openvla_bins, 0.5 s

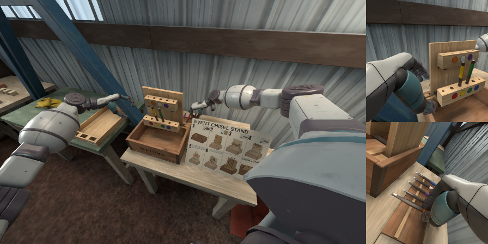R 96 -42 1010, -12 69 72, -94 -31 14, 8, tips 21 43 153, 30 70 155, 6 72 154. L -337 -74 764, 63 52 57, -37 85 -37, 69, tips 21 -13 153, 30 -102 154, 6 -103 154. Base. Head -32 44. Camera 735, 0 -72 -69

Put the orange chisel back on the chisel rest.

128 137 136 127 128 128 0 128 128 128 128 128 128 128 128 128 128 128 128 128 128 128 148 128 128 128 128 128 128 128 128 128 128 128 128 128 128
